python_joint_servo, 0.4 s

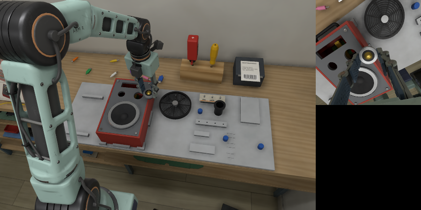R joints -4 23 -15 109 7 49 3, 482 -68 163, 0 -1 -100, -31 -95 0, 42. Torso joints 396. Base. Camera -47 -259 862, 55 17 -82, 17 -98 -9
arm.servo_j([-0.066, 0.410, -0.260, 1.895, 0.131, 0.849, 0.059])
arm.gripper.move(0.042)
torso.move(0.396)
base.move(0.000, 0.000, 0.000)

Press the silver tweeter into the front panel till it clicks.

arm.servo_j([-0.215, 0.420, -0.198, 1.866, 0.108, 0.863, 0.186])
arm.gripper.move(0.034)
